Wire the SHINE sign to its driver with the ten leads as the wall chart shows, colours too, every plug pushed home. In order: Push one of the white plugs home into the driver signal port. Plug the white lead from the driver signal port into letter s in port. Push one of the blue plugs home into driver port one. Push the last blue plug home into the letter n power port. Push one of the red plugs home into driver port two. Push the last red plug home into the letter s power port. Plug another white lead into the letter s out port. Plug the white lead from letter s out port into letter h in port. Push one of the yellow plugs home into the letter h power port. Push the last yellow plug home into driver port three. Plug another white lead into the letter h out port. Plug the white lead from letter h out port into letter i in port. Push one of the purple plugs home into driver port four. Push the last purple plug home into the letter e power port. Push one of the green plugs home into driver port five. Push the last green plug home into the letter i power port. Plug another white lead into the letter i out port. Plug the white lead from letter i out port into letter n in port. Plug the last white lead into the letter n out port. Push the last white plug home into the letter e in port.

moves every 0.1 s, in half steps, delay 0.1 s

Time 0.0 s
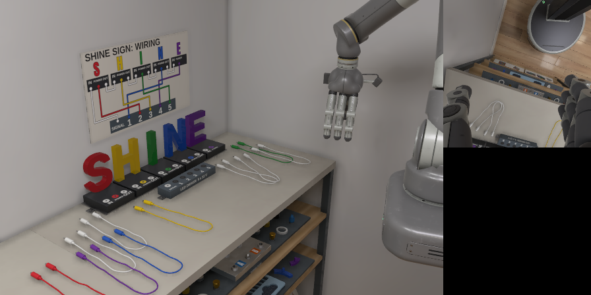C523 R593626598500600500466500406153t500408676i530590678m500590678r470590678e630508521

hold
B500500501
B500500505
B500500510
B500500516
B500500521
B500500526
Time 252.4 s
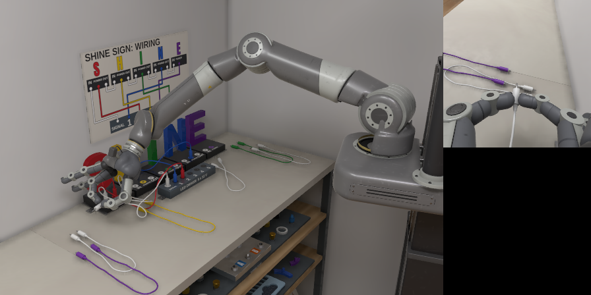C523 R413667554453571447417485553005t500484659i530626656m500511661r470623658e528563588

R510424523533530468500
R509434524533536468500
R510436529533540465500
R517438533530548459500
R521442535528556456500
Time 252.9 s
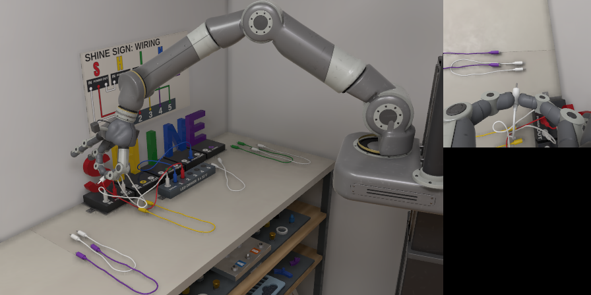C523 R417649563469594485436491577005t500484659i530626656m500511661r470623658e527543557

R532452535523564454500
R547462533516566455500e474538459
R559470532510570458500e476540489
R575476535505578458500
R582480531498582459500
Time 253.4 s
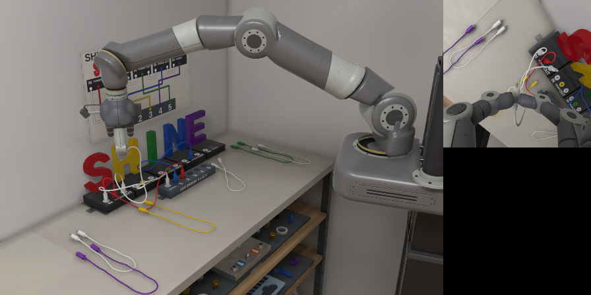C523 R432638573507600504495496600005t500484659i530626656m500511661r470623658e522550547

R577486525492584464500
R565492524487588468500
R551498524484588474500
R529502525481588479500
R507506529481590485500
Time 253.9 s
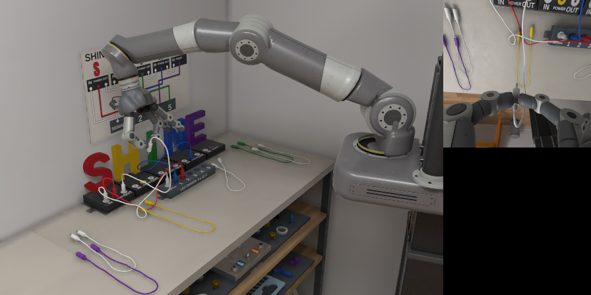C523 R448636579525594476570499572005t500484659i530626656m500511661r470623658e520555557

R488510538482590489500
R472512544482590495500
R462516551483590499500
R455520557484590501500
R452524560487592504500
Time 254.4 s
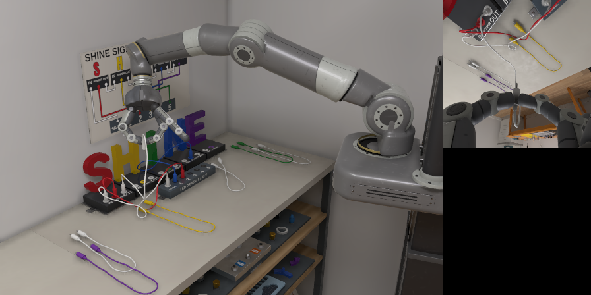C523 R439639591496587451600500493005t500484659i530626656m500511661r470623658e521560570

R456530562491592505500
R463534558495592507500
R475542553497592508500
R486554548498588507500e496474442
R495572545500574506500e486500446
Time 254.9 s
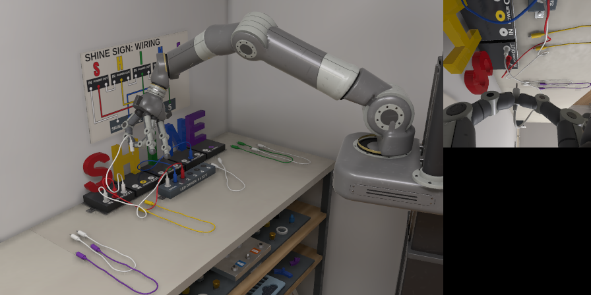C523 R430650607454582467560501420005t500484659i530626656m500511661r470623658e522554563

R497590541501552504500e480528472
R495610537501526501500
R493608528
R494586517
R497552506
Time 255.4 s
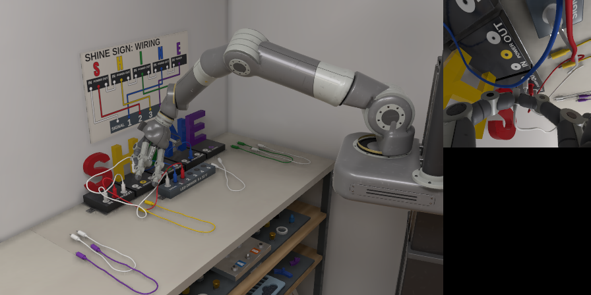C523 R428676616447582478539501408005t500484659i530626656m500511661r470623658e517567565

R500522500
hold
hold
hold
R500500500
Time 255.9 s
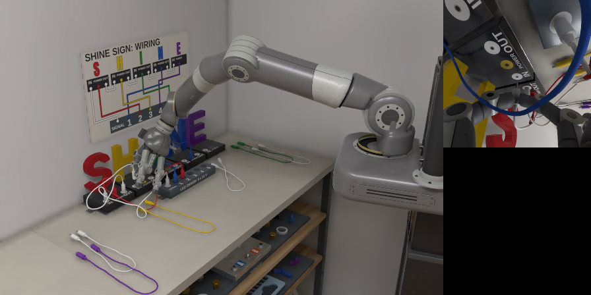C523 R428679616447582479539502408005t500484659i530626656m500511661r470623659e517569565

hold
hold
hold
hold
hold
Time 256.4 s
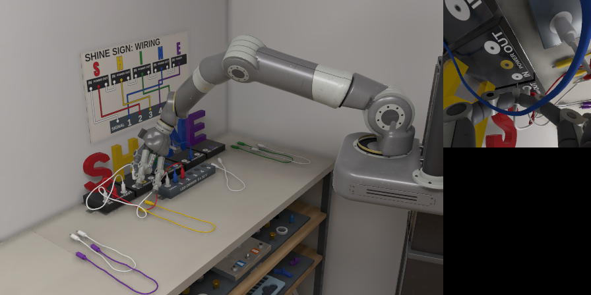C523 R428679616447582479539502408005t500484659i530626656m500511661r470623659e517569565

hold
R500500500
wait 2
R500506500501500501500
R501514501
R503516500
R500512500
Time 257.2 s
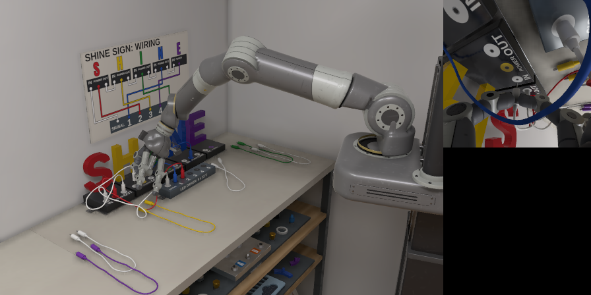C523 R428681616446582479539503408005t500484659i530626656m500511661r470623658e516570566

R500510500
R500510500
R500508500
R500508500
R500512500
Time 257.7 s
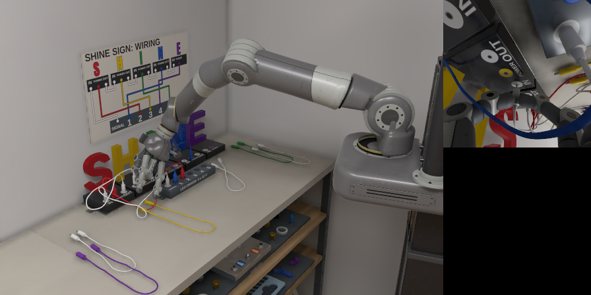C523 R428683616446582479539503408005t500484659i530626656m500511661r470623658e516572566

R500514500
R500514500
R500516500
R500518500
R500520500501500499500
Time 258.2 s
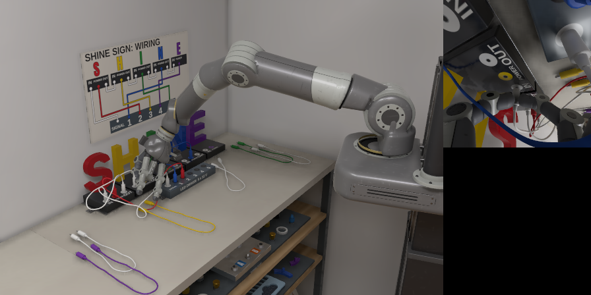C523 R428685616446581479539503408005t500484659i530626656m500511661r470623658e516573567

R500516500
hold
R500512500
R500510500
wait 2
R500508500t500496499i500499501m500495494
R500506500t500491499m500513498
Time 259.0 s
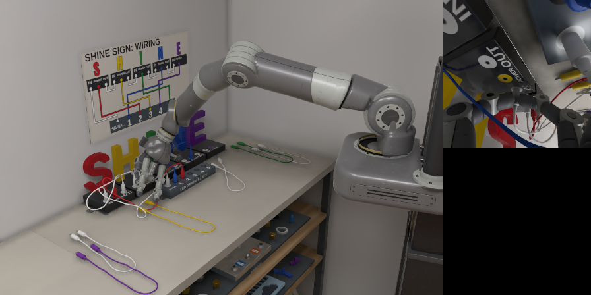C523 R428686616446582480539503408005t500483659i530626656m500511661r470623658e516573567

R500504500t500489499m500515498
R501498501t500491499m500516500
R500494500t500497500m500504501
R500492500t500501500m500498501
R506472500
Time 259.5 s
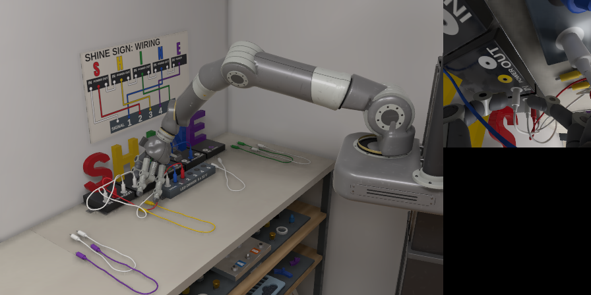C523 R428685616446582480539503408027t500474657i530625656m500524659r470623658e516573566

R514442503
R524408503500498500500e517434480
R534388499500496497500
R539382492502488490500
R543382485504476483500
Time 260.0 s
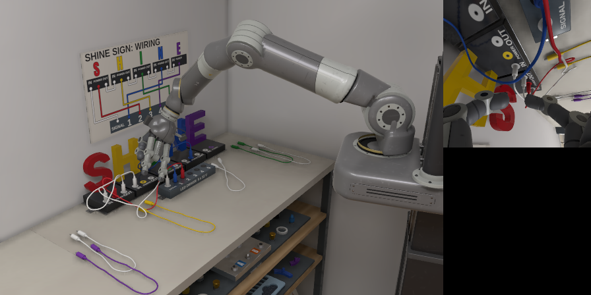C523 R435661616449583478543503410023t500476658i530625656m500522660r470623658e521554561

R549388477507466478500
R556398463510456472500
R565418446519442464500
R571442435527430462500
R570484428533424462500
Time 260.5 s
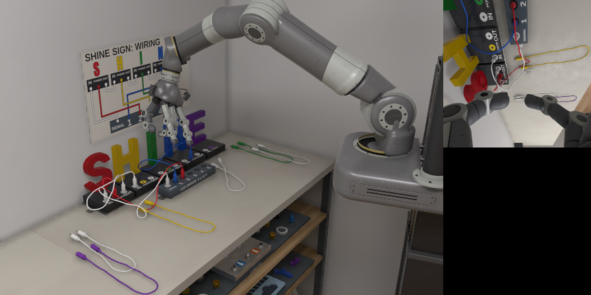C523 R452636604484596477580499440023t500476658i530625656m500522660r470623658e529540552

R568522427538422465500
R561562431540428472500
R552590442536436480500
R540612458530448486500
R530620473524462491500
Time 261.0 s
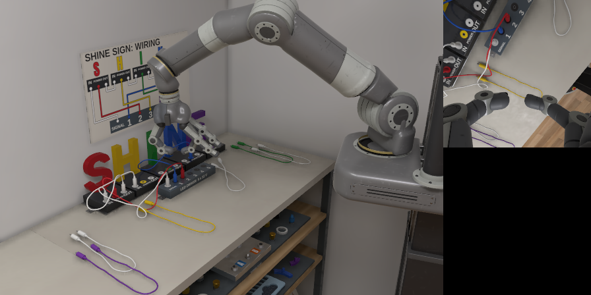C523 R468654589510599510599491496023t500476658i530625656m500522660r470623658e530539528

R520626487514478495500
R513622496507490499500
R507598502
R503566503
R501532501
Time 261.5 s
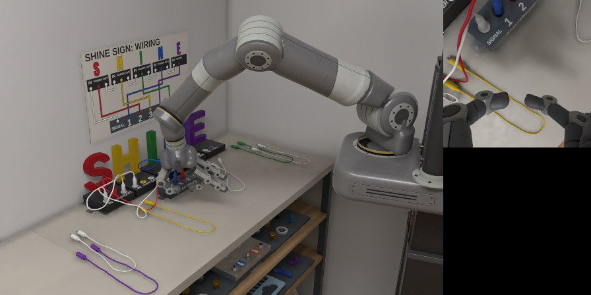C523 R472682587510598518599488506023t500476658i530625656m500522660r470623658e522552524

hold
R500500500
hold
R500504500
R500526500
R499548499501502499500
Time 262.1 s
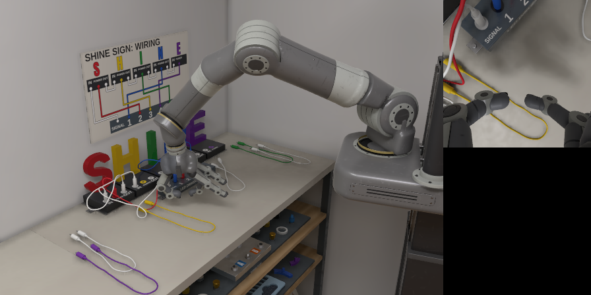C523 R472685588510598518599489506023t500476658i530625656m500522660r470623658e521555525

R499552499
R500542500500500500500
R501524501
R501514499
R502506487
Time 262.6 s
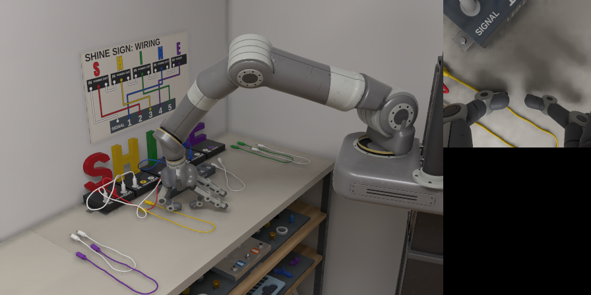C523 R471695587511598518599488505023t500476658i530625656m500522660r470623658e518562525

R501502475
R504500453
R504500436
R503500429
R503500429
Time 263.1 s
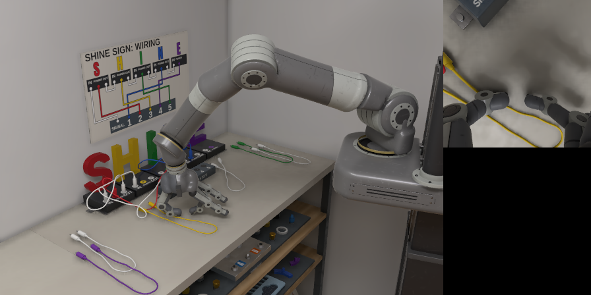C523 R472696576510598518599488505023t500476658i530625656m500522660r470623658e521560516

R503500429
R503500429t500501500
R503500429
R503500429
R505500431
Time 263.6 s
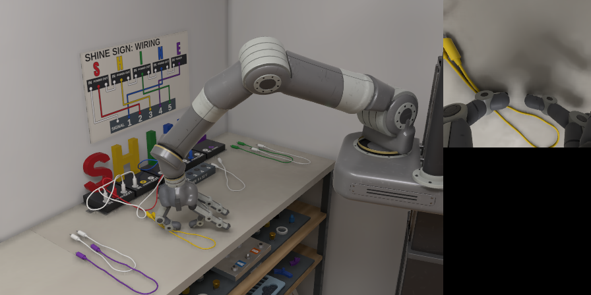C523 R473696556511598518599488505023t500476658i530625656m500522660r470623658e526559504

R503500432
R502500431
R503502429
R505502431
R502500436
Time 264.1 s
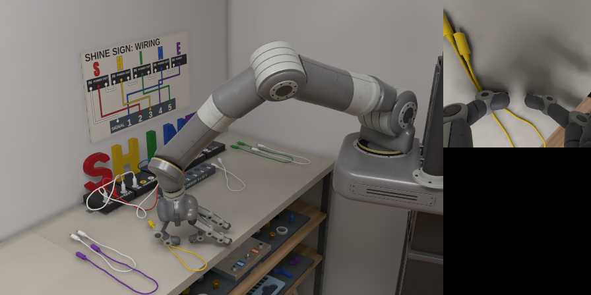C523 R474696537511598518599488505022t500477658i530625656m500522660r470623658e532560493

R492496467
R480488499t500499500
R481472512
R488456508
R496448504
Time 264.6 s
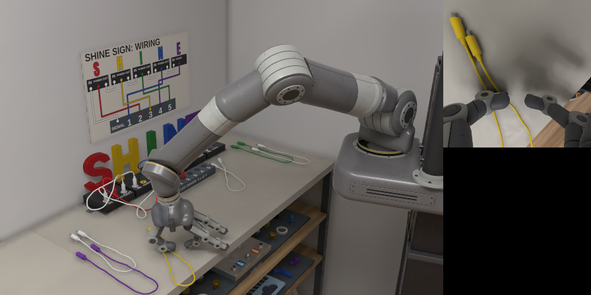C523 R471691532511598518599488505023t500476658i530625656m500522660r470623658e534558492

R496446504503498500500
R491444511524490500500
R487444515545482499500
R485460516559476500500
R482482522566474504500
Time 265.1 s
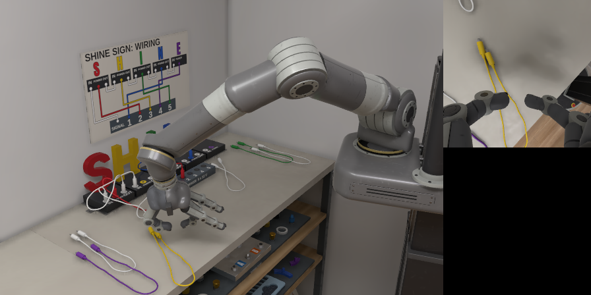C523 R469676535508591540598487512023t500476658i530625656m500522660r470623658e543561479

R480506529566472507500e551620407
R481518533563472507500e544628427
R486524532549478507500e535616449
R489526529529486506500e527600467
R493518520514494503500
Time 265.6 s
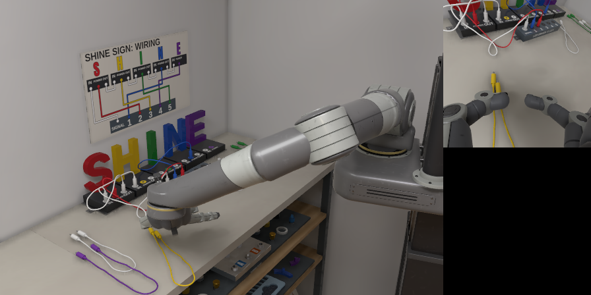C523 R464678544490559580595482526023t500476658i530625656m500522660r470623658e553590462

R498508507
hold
hold
R503484489489498497500e503468500
R507470478473498495500e504428504
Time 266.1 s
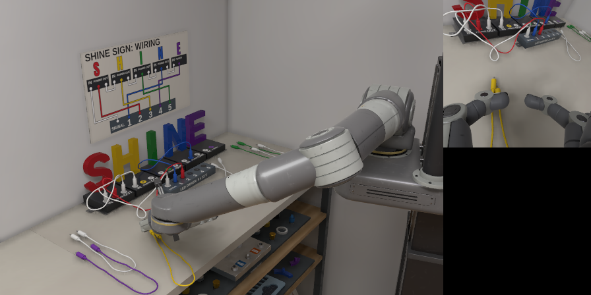C523 R463680545488557581595482527023t500476658i530625656m500522660r470623658e554591461

R513474467451496488500e495392521
R515490457433494483500e475382544
R513506455426494478500e456386570
R510520458430494477500e436396596
R503530470447494483500e439434588
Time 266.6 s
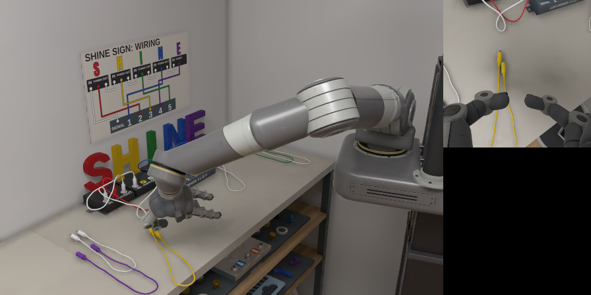C523 R467677533496591541591486540023t500476658i530625656m500522660r470623658e546562475

R499534484466496490500e453474562
R502524493e473494533
R500508497496500498500
hold
hold
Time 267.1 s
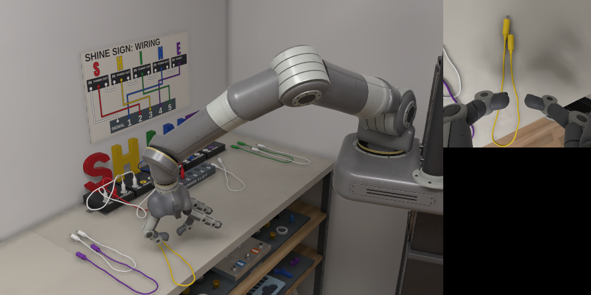C523 R467683530502598521589488545023t500476658i530625656m500522660r470623658e540559483

hold
R500528503
R500554503
R501556501499500499500
R499540501
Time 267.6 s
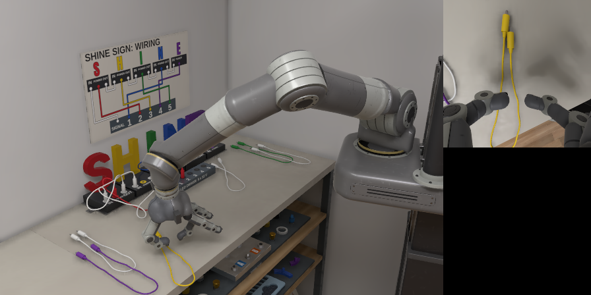C523 R467691530503598521589488545023t500476658i530625656m500522660r470623658e537564484

R500524500
R504514502
R511506506
R525504512
R543504520
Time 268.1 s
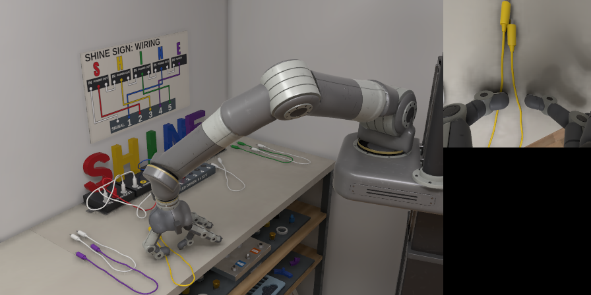C523 R468696531502598520589488545023t500475657i530625656m500522660r470623658e536565484

R558502528t500501501
R564502531
R564504531
R565504533
R560502530t500502500
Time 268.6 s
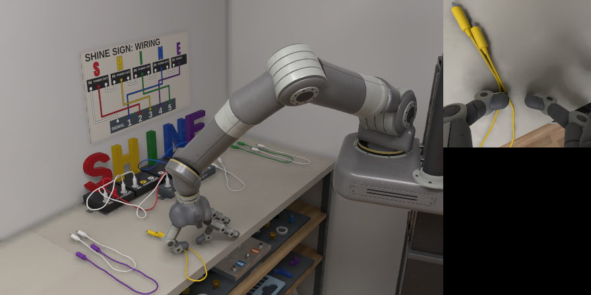C523 R483696538502598520589489545023t500475658i530625656m500522660r470623658e539556486

R524498511
R489492494
R478474488t500501501
R483454491t500499500
R492440497501498501500
